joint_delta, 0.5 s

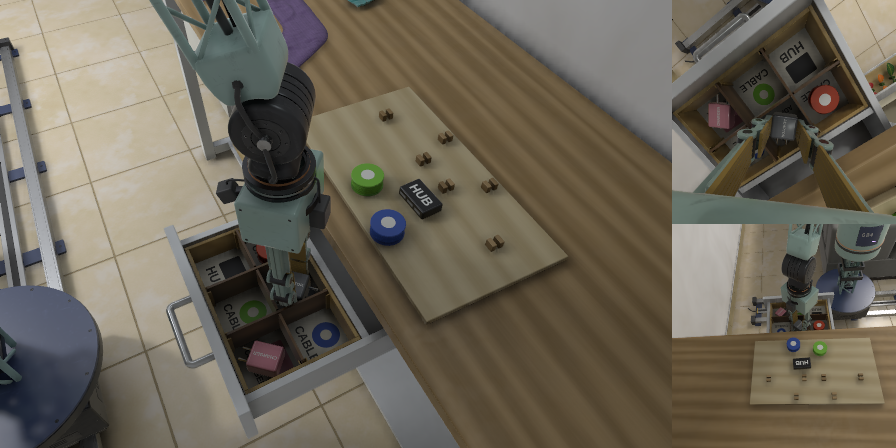R joints 34 52 107 0 20 9, 647 -420 50, 0 0 -100, 68 73 0, 47. Torso joints 154. Base. Camera 495 -850 755, 30 55 -78, 88 -47 0

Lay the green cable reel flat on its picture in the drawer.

R500501500500499500515 B500500500
